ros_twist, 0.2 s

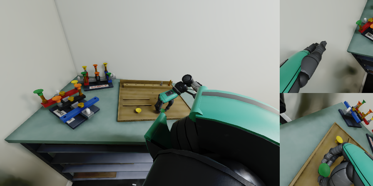R 193 -512 897, 0 2 -100, 66 75 2, 28, tips 15 25 125, 24 67 126, 6 68 125, -10 40 63, -21 40 56. L 392 125 1190, 0 1 -100, -100 0 0, 29, tips 55 -104 74, 27 -143 97, 4 -154 102, -18 -145 97, -39 -120 89. Base. Head -55 31. Camera 111 -74 1303, 41 -70 -58, -81 -57 11

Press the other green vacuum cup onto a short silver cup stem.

right_twist: {linear: {x: 0.000, y: 0.000, z: 0.000}, angular: {x: 0.00, y: 0.00, z: 0.00}}
right_gripper: {position: 0.013}
right_thumb: {thumb_x: 0.000, thumb_y: 0.000, thumb_z: 0.000}
right_index: {index_x: 0.000, index_y: 0.000, index_z: 0.000}
right_middle: {middle_x: 0.000, middle_y: 0.000, middle_z: 0.000}
right_ring: {ring_x: 0.000, ring_y: 0.000, ring_z: -0.006}
right_little: {little_x: -0.002, little_y: -0.003, little_z: -0.006}
left_twist: {linear: {x: 0.000, y: 0.000, z: 0.000}, angular: {x: 0.00, y: 0.00, z: 0.00}}
left_gripper: {position: 0.029}
left_thumb: {thumb_x: 0.000, thumb_y: 0.000, thumb_z: 0.000}
left_index: {index_x: 0.000, index_y: 0.000, index_z: 0.000}
left_middle: {middle_x: 0.000, middle_y: 0.000, middle_z: 0.000}
left_ring: {ring_x: 0.000, ring_y: 0.000, ring_z: 0.000}
left_little: {little_x: -0.004, little_y: -0.008, little_z: -0.010}
cmd_vel: {linear: {x: 0.000, y: 0.000}, angular: {z: 0.00}}
head: {pan: 0.00, tilt: 0.00}
